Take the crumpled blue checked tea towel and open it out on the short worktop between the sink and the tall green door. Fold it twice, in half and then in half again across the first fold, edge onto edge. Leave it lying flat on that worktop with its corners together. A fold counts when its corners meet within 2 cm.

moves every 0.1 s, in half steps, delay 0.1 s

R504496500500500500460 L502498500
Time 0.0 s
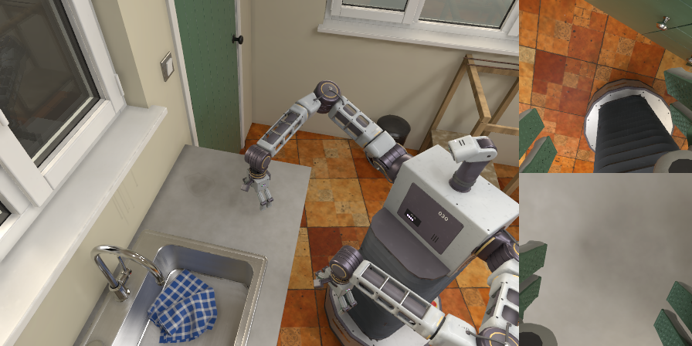C549 R501782464499600500449500586112e571712536 L564790365500600500449500586112e643729302

R501484492500498502460
R496462480498498502460
R491442469496496504461
R488428461497494506500 L504496498
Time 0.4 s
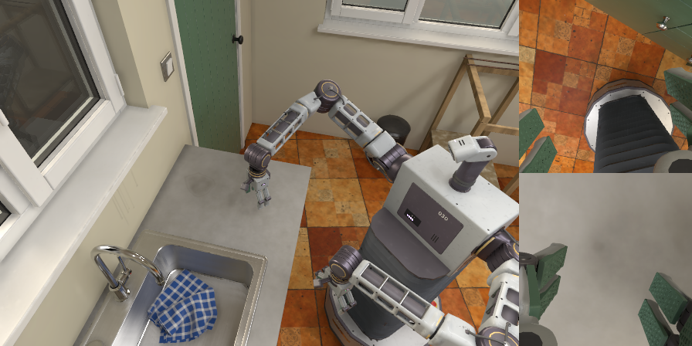C549 R500777461498600499448500586074e571710535 L564790365500600500449500586112e642729302

R488420457497492506500
R488418457496492504500
R488428461496494504500
R491442469498496504500
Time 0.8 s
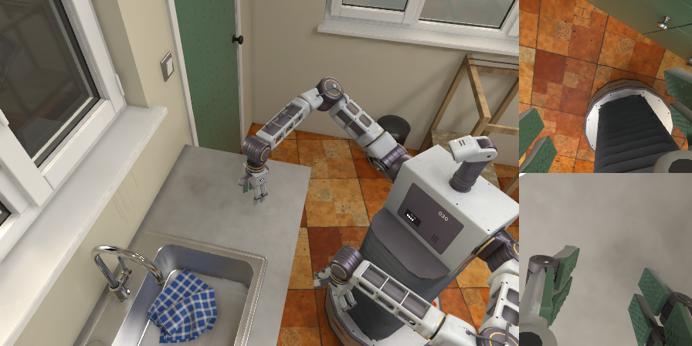C549 R497760452494600496444500583064e570703529 L564790365500600500449500586112e643729302

R496464482498496504500
R499482492498498502500
hold
hold
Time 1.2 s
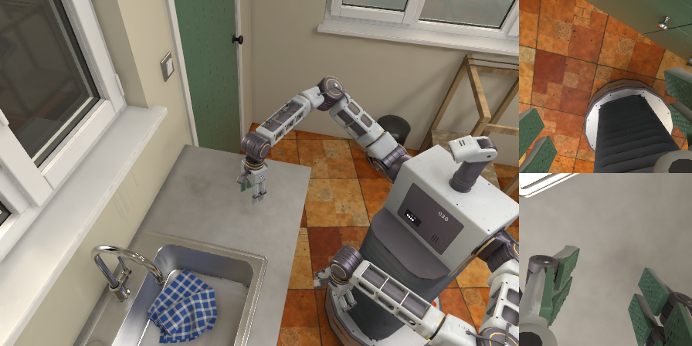C549 R496754449493600495442500581064e570700525 L564790365500600500449500586112e642729302

R504498500
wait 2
R506494499
hold
R506494499
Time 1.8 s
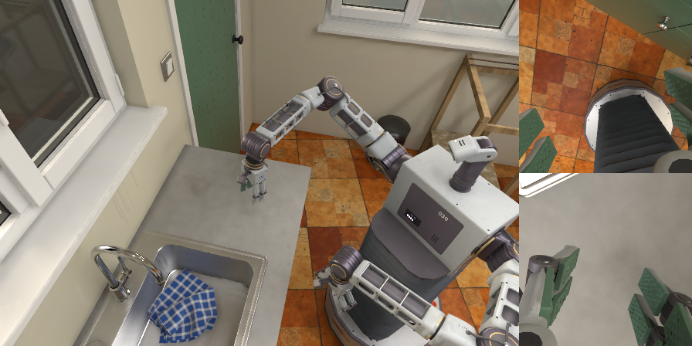C549 R496754449493600495442500582064e570700525 L564790365500600500449500586112e643729302

hold
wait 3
R502496502
R501496506
R499494508
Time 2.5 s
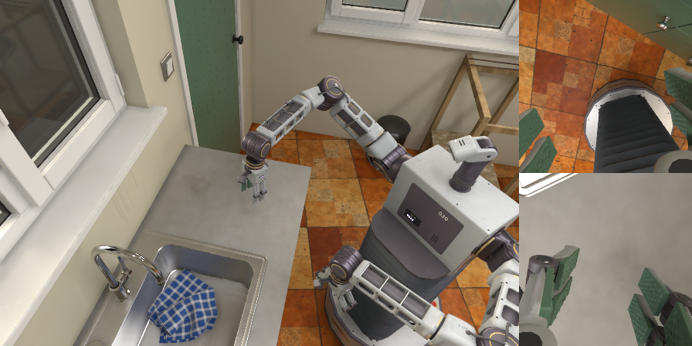C549 R496754449493600495442500582064e570700525 L564790365500600500449500586112e643729302

R499492510498502502500
R497492514
R498492516498502502500
R496492518498502502500e505500506
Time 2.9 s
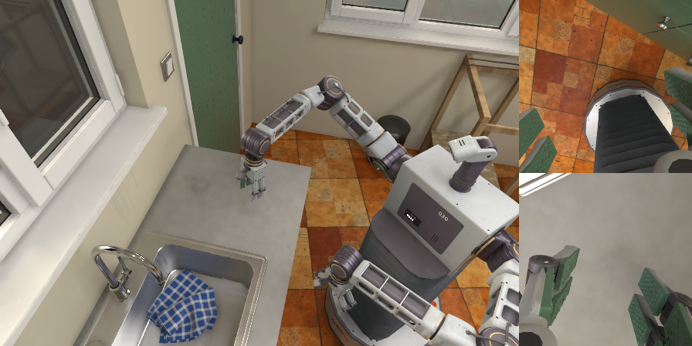C549 R495753452492599494443500582064e571700527 L564790365500600500449500586112e643729302

R494492521498500502500e504498504
R494490523496500502500e505500508
R494490527496502502500e505504512
R493490529496502504500e507506513
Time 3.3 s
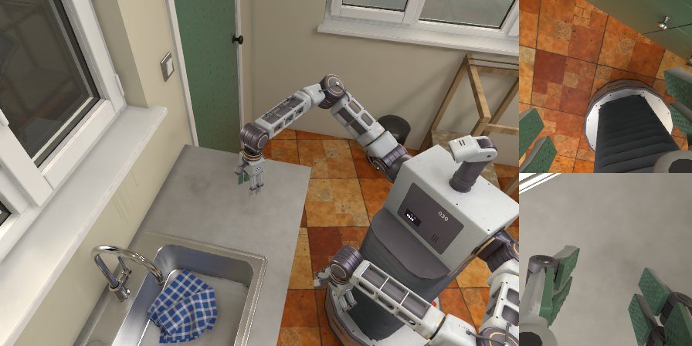C549 R493752457490599492444501583064e572701530 L564790365500600500449500586112e643729302

R491492531496502504500e507506511
R491492533496502504500e507508513
R491492535496502504500e507508515
R491492535496502504500e507510515
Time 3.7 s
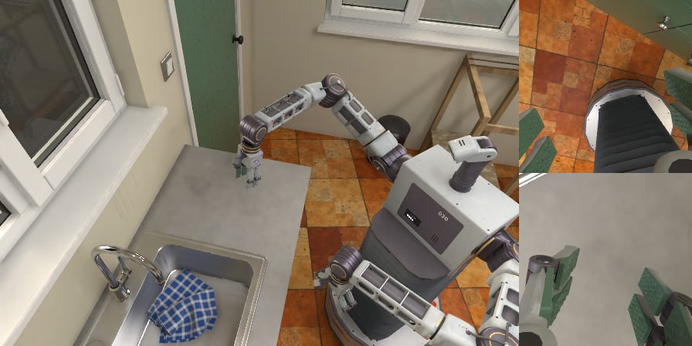C549 R490751464487599489445502583064e575703534 L564790365500600500449500586112e643729302

R491494537494502503500e507510515
R492496539494502503500e510512517
R492496539494500505500e510514517
R494498539494500505500e510516519
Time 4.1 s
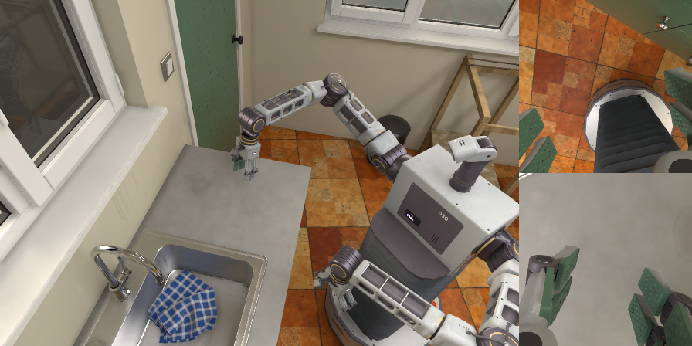C549 R488751472485598485446505584064e578706539 L564790365500600500449500586112e643729302

R494500539494502505500e508518519
R492502539494502505500e508518517
R493506537492500503500e508522517
R493506537492498503500e510522517
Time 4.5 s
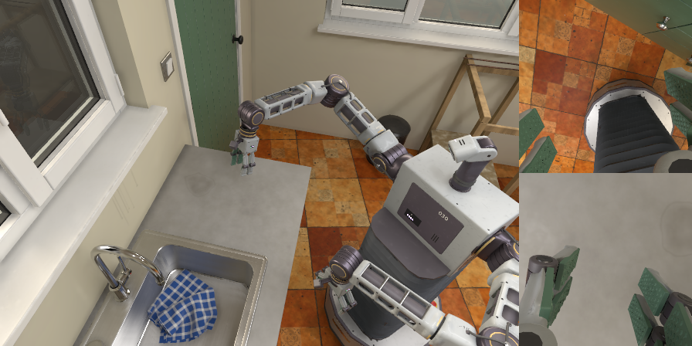C549 R485752481482596480446507584064e581711544 L564790365500600500449500586112e643729302

R493508535492498505500e505524516
R495512531492498505500e505526516
R495514529492498505500e503528514
R494516525492498505500e505528514
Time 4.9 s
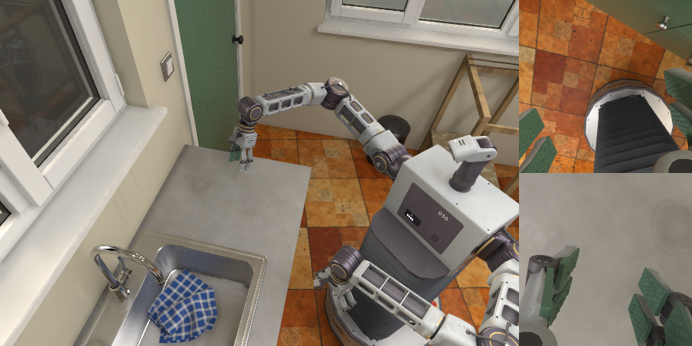C549 R483755488479594473444511582064e583717549 L564790365500600500449500586112e643729302

R496518522492496503500e503530512
R496520518492496503500e501532510
R495522513492494505500e499534508
R495524507490494505500e497536506
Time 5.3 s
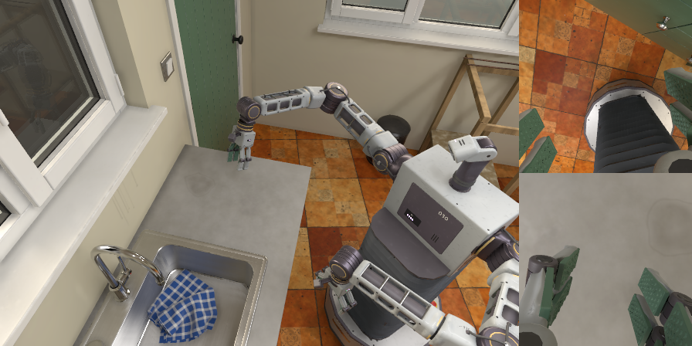C549 R481760492478592467441515580064e584725553 L564790365500600500449500586112e643729302

R496524502490494505500e494538505
R496526498492492505500e494538503
R497526490492490505500e490540499
R497526484490490505500e490546499
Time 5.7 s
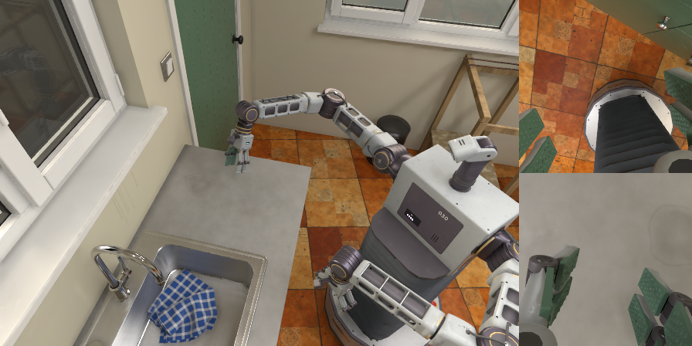C549 R478766492477588459436518575064e583734554 L564790365500600500449500586112e643729302

R496526478491490507500e486544495
R495526472491490507500e483546492
R495526468492490505500e481552488 Le498502502
R494522462492492503500e476552484
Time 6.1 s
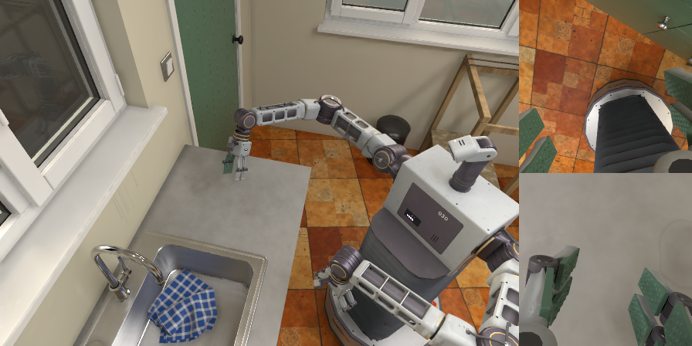C549 R476772487477585452430520568064e581741553 L564790365500600500449500586112e643730302

R492520453490490505500e470552477
R491524447490490503500e472550475
R493520446490494501500e474542474
R493516442492494501500e471536471
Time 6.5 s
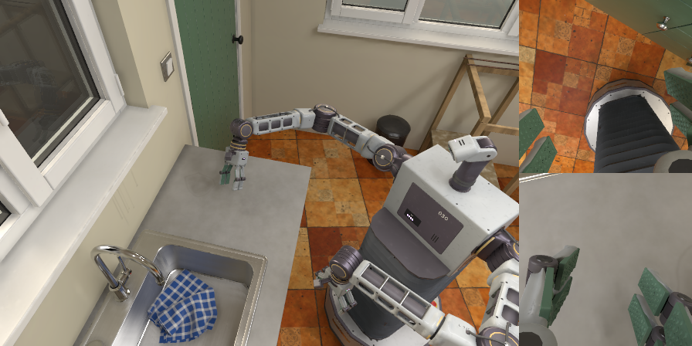C549 R474778477480581445425524562064e577750550 L564790365500600500449500586112e643729302

R492514438492496501500e469536467
R492512434492496499500e466532463
R494512430494496499500e466526461
R493506428494498499500e466518461
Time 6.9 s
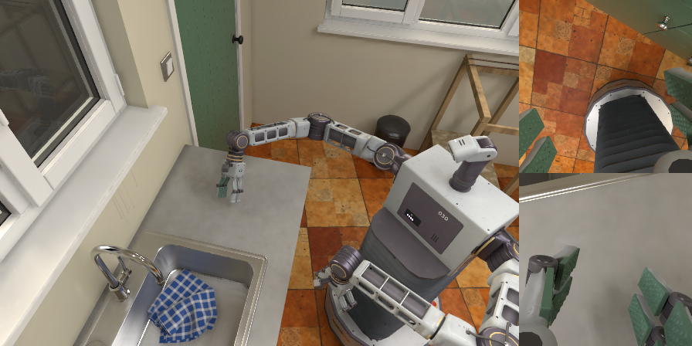C549 R471782463482577439423528558064e571757544 L564790365500600500449500586112e643729302

R495504426494498497500e464514457
R497500424494496497500e466516455
R499496422e465512453
R499494422498498500500e467508453
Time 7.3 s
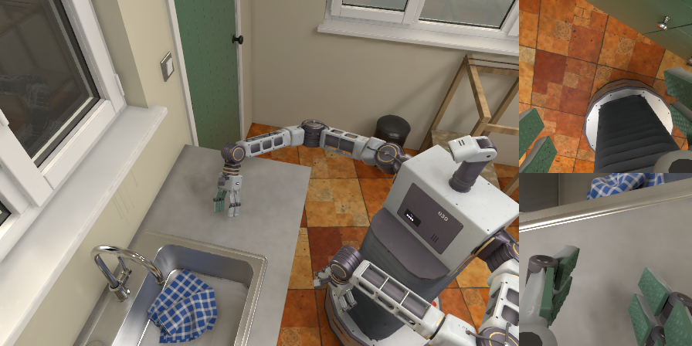C549 R470783447486575436422532554064e564760535 L564790365500600500449500586112e643730302

R501490420498496500500e467502451
R503488421498496500500e467496451
R503484423500496500500e471496450
R507480423500496502500e471492450
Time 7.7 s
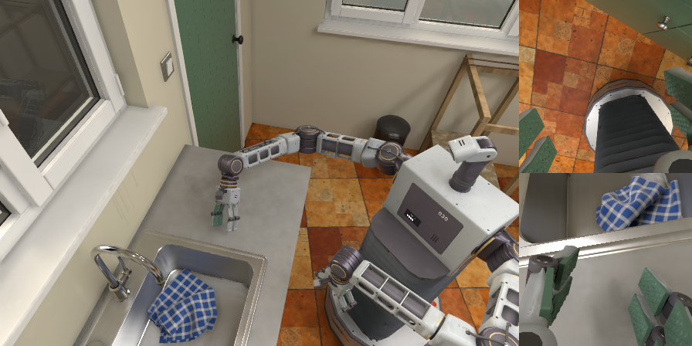C549 R469782429488575435421533552064e558760526 L564790365500600500449500586112e643729302

R507480425500496504500e473488452
R507476427502496504500e473486448
R509474429502496504500e475482450
R512474431502496504500e477478452
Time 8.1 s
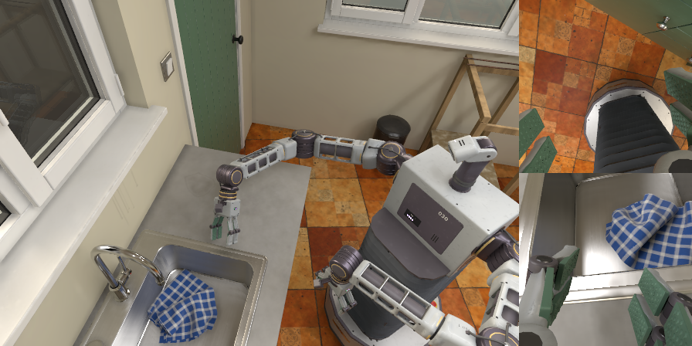C549 R470778413489575435419531550064e552757516 L564790365500600500449500586112e643729302

R510474435504498504500e482476454
R512476437507498505500e481474452
R512476439507498505500e483474451
R511478445507498505500e486472453
